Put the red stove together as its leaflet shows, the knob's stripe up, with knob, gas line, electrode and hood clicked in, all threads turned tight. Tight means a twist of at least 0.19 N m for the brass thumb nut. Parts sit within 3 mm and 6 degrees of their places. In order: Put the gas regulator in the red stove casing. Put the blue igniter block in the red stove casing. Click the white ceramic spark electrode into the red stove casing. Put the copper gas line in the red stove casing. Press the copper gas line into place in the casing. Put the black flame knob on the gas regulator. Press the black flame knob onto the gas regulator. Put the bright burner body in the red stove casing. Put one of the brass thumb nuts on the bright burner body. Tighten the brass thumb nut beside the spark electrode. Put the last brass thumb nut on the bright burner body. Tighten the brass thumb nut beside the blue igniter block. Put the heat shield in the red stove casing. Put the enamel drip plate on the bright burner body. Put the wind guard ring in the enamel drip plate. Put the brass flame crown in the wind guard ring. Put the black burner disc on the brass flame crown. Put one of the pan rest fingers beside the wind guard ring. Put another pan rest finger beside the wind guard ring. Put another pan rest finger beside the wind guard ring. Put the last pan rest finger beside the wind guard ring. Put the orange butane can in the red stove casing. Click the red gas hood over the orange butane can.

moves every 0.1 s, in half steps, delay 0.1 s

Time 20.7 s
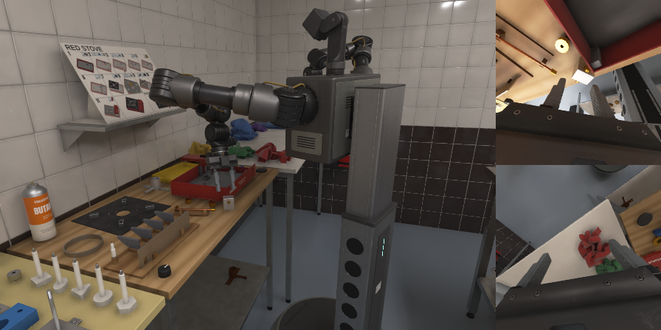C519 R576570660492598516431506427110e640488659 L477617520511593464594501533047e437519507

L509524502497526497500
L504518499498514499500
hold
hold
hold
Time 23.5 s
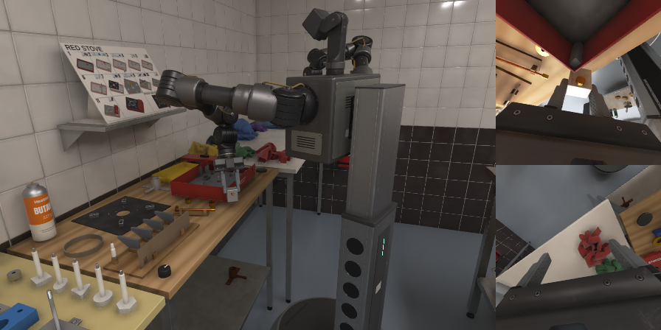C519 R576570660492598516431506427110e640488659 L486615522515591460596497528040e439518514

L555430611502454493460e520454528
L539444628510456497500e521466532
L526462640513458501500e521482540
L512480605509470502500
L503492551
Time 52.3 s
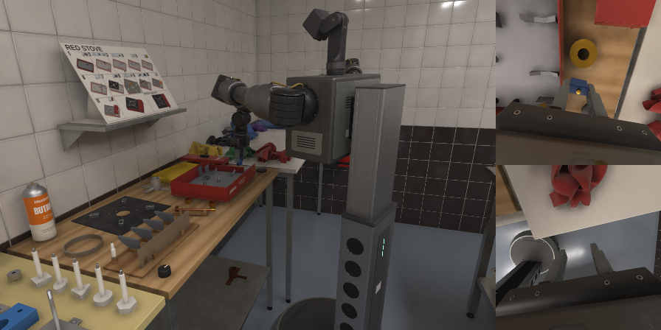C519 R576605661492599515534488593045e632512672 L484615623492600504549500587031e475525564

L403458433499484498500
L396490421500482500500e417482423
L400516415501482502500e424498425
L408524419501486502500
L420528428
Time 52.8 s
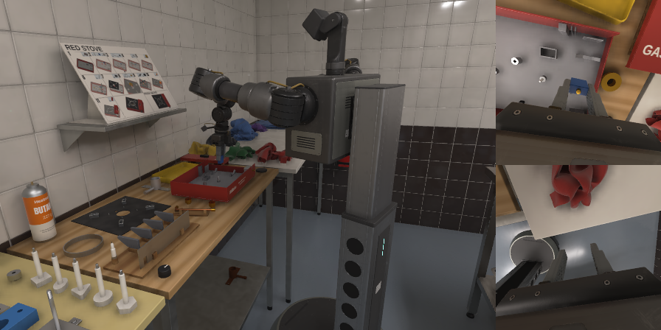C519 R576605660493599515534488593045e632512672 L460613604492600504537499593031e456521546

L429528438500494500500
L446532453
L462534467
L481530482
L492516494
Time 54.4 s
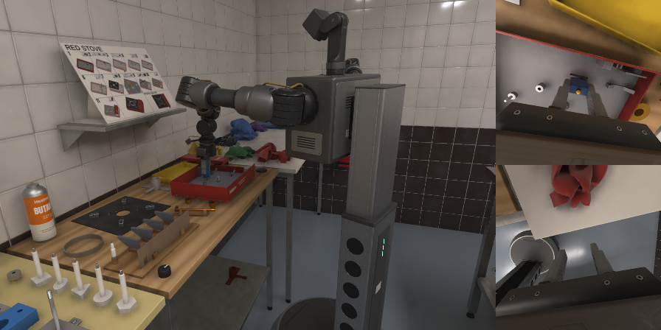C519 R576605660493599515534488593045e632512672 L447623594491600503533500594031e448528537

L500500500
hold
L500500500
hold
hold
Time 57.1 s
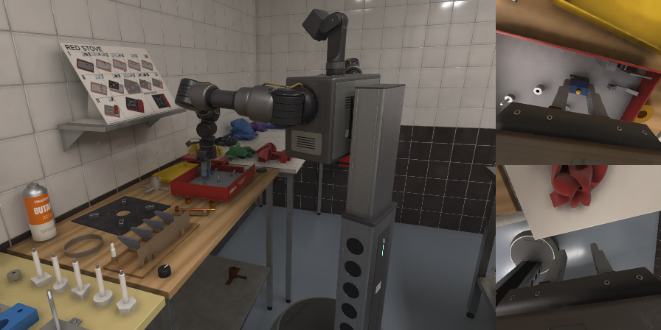C519 R576605660493599515534488593045e632512672 L448625593492600503534500594031e448529536

hold
hold
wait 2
L500500500
L500502500
hold
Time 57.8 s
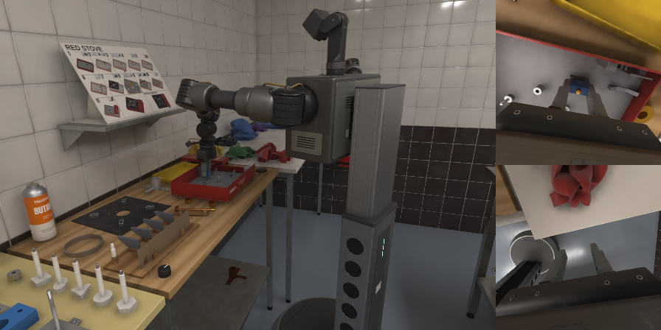C519 R576605660493599515534488593045e632512672 L448626593492600503533500594031e448530537

L500504500
L500506500
L502508499
hold
L500504500
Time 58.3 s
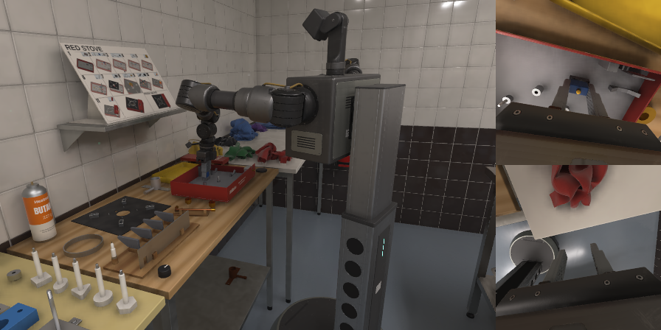C519 R576605660492599515534488593045e632512672 L448627593492600503533500594031e448530537

hold
hold
L500500500
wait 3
L500500500500500500510
L500500500500500500507
hold
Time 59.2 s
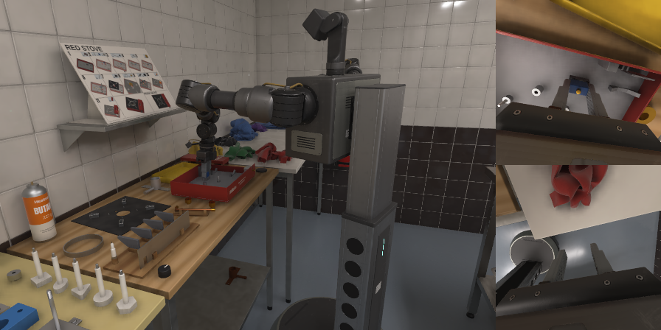C519 R576605660493599515534488593045e632512672 L448627593492600503533500594033e448530537

hold
L500494500
L501474498
L502454491
L504438468502500501500
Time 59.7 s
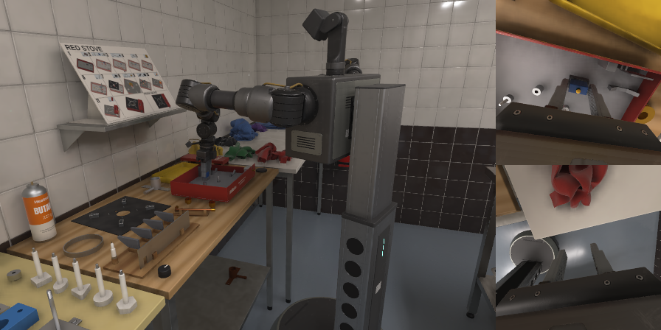C519 R576605660493599515534488593045e632512672 L448624593492600503533500594038e448527536

L503436441505500503500
L501440411505498503500
L498450395505498503500
L497462391507500502500
L499472397507502502500e473474391
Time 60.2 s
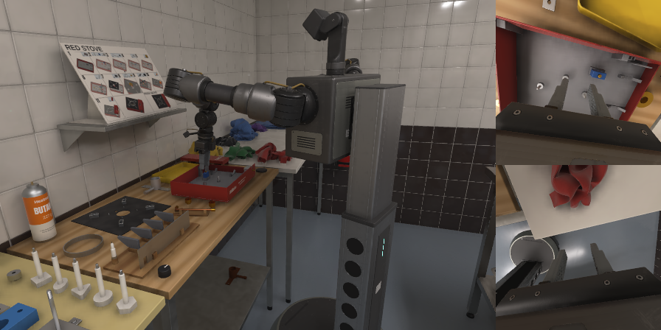C519 R576605660493599515534488593045e632512672 L448610575489599507533497594038e439518514

L502480406505502503500
L503484420502502501500
L503486435502502501500
L501488450
L501494473
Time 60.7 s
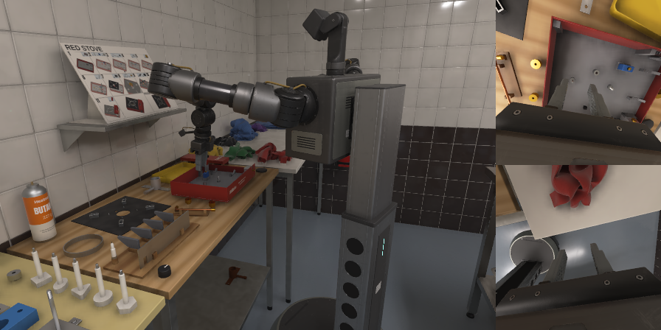C519 R576605660493599515534488593045e632512672 L448605555487598512534494594038e435515494

L499498490
hold
hold
hold
R499494498 L502494499
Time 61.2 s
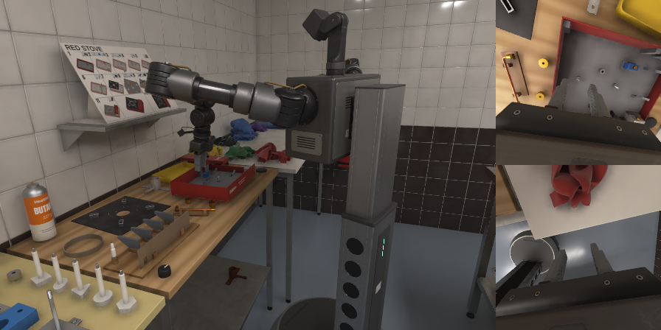C519 R576605661493599515534488593045e632512672 L448605553487599511534494594038e435515493

R499484498e500484500 L500484500e501482502
R500468500e500468500 L500468500e501468502
R500454500e500454500 L500454500e500454500
R502442499e504448499 L502442499e501448498
R502446499e502450499 L502446499e502450499
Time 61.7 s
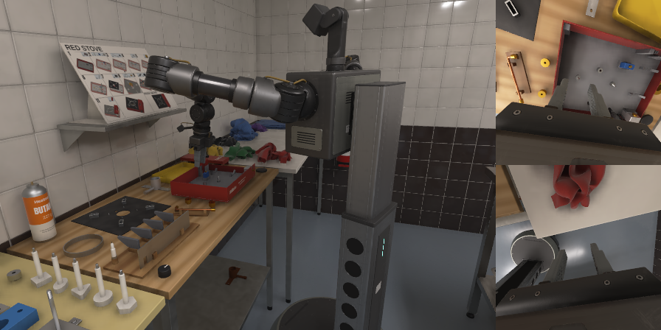C519 R576598660493599515534488593045e632504671 L448598553487599511534494594038e436507493

R500450500e502452499 L500450500e500452500
R500454500e498454501 L500456500e500454500
R498454501e498454501 L498454501e500454500
R500454500e500454500 L500454500e500454500
R500456500e500456500 L500456500e500456500
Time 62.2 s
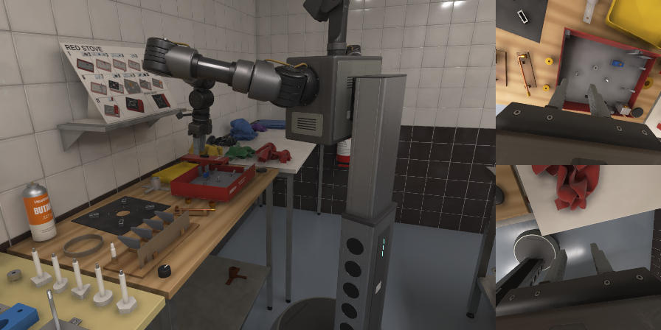C519 R576585660493599515534488593045e632493671 L448586553487599511534494594038e436495493

R502458499e500456500 L502456499e500456500
R502456499e500456500 L500456500e500456500
R500456500e498456501 L500456500e500456500
R500466500e497460503 L500466500e499462502
R500480500 L500480500e499474504
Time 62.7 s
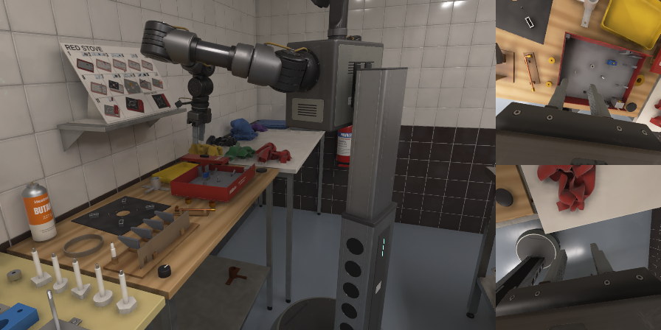C519 R576574660493599515534488593045e632482671 L448575553487599511534494594038e436484493

Le498492501
R500500500 L499500498
hold
hold
hold
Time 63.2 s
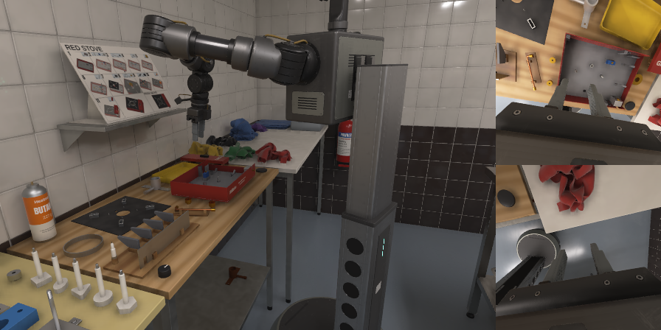C519 R576573660493599515534488593045e632481672 L448573553487599511534494594038e435483493

L490510470498484499494
L476520436495466495500
L465532402492452492500
L458536385489444491500e498520416
L453538372488436493500
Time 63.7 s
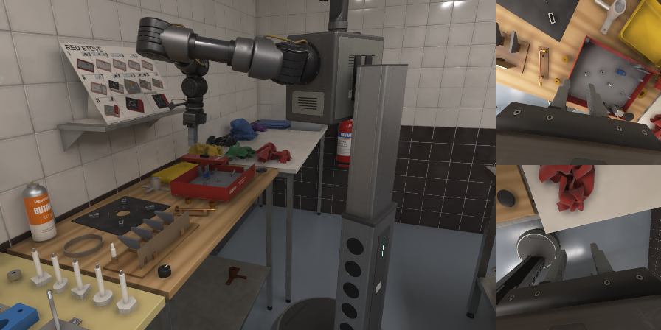C519 R576573661492599515534488593045e632481672 L442579537490599503506498600032e434487481

R499498498 L451536372486434495500
L453538372485432498500
L454542369483430498500
L454542369482430501500e512526437
L452542370480430503500
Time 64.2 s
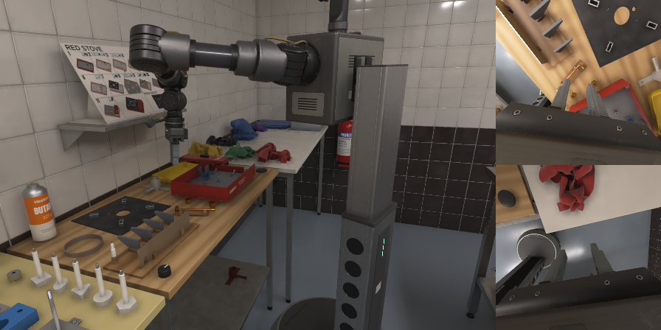C519 R576573660492599515534488593045e632481672 L431589505496599486450510586032e437495461

L452542370479430508500
L454542369480432510500
L456540369478434512500
L456540369479436514500
L455540371478438516500e508520477
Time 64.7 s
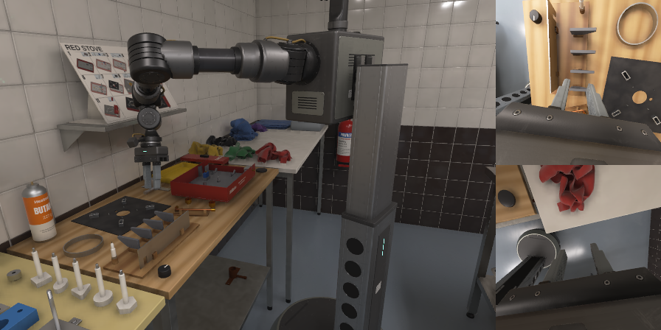C519 R576573660492599515534488593045e632481672 L419599473502595468410516542032e440502450

L455538373478442516500e503518487
L457536379478446516500e501520498
L459534389482452517500e500522500
L463530402484460517500e497522505
L469526417485468514500e501528504
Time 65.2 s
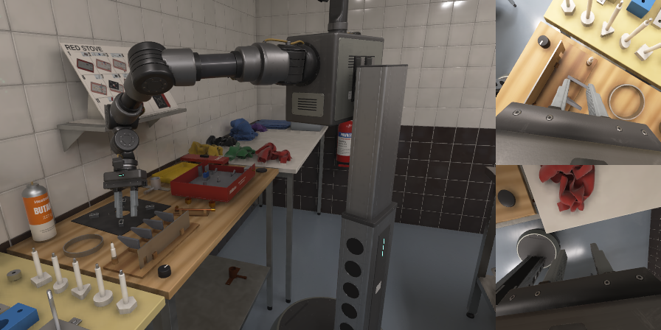C519 R576573660492599515534488593045e632480672 L409608444508589455400507496032e441507448

L477528438489476511500e498536507
L484526455492484508500
L491518475495492505500
hold
hold
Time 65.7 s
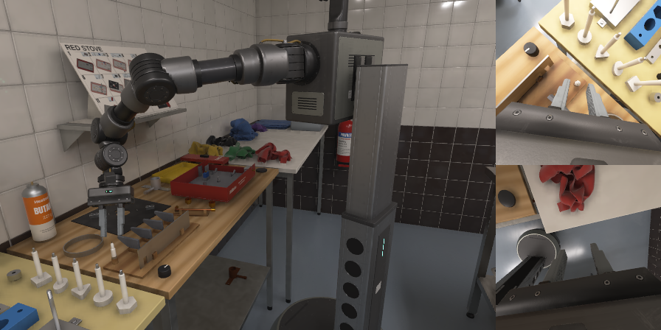C519 R576573660493599515534488593045e632481672 L406613433509586450402500483032e440512449

hold
hold
L499520496
L498542492502500499500e500532508
L499554490
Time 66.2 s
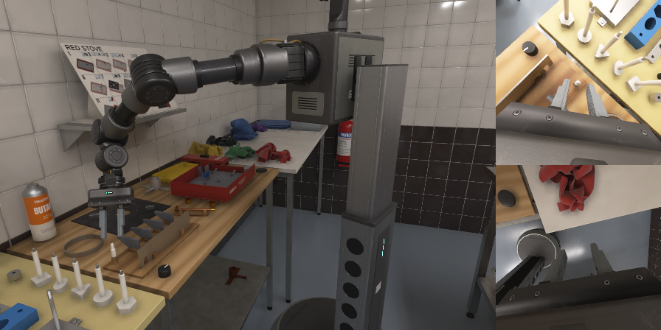C519 R576573660492599515534488593045e632481672 L406616433509586450401500483032e440515451

L501548489
L502538491
L502528493e506524500
L501516496
hold
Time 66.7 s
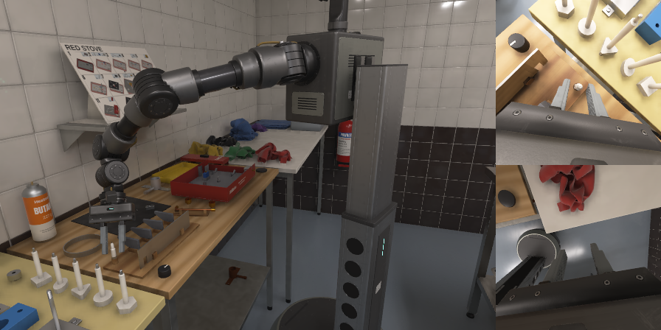C519 R576573660493599515534488593045e632481672 L406625431509587451401500483032e441522452

hold
hold
L500498500500500500468
hold
hold
L502500499
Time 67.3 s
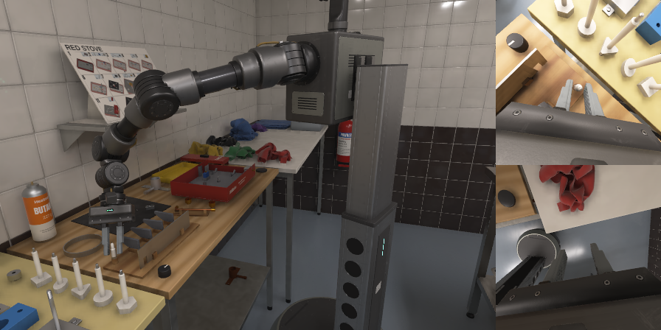C519 R576573660493599515534488593045e632481672 L406625431509587451401500483012e441522452

hold
hold
L500496500
L501476502500502500500
L503452512502506499500
L509438539509520495500
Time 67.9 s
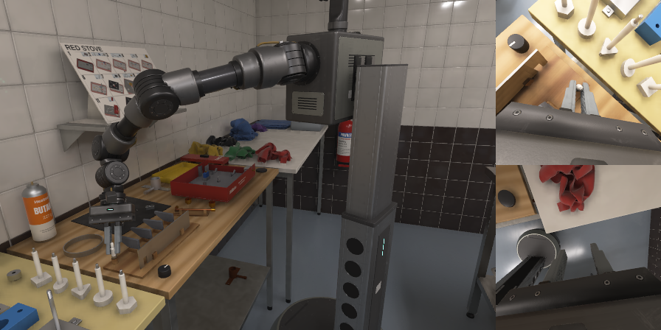C519 R576573660493599515534488593045e632481672 L406623431508587451401500484011e441519449

L516436568514534492500
L522438596518548491500
L526442613520556490500
L531448622521562492500
L535454627519562493500
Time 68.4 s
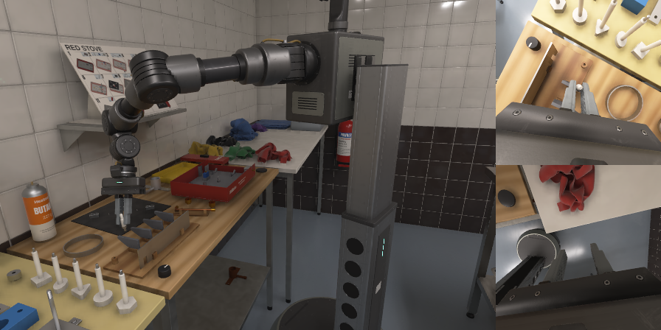C519 R576573660493599515534488593045e632481672 L411608451498592462402506519011e444509440

L539462628517562495500e494480508
L541470628514562498500
Re500502500 L542478634513562501500e478480541
L544486631511558501500e471480560
L544492633509558502500
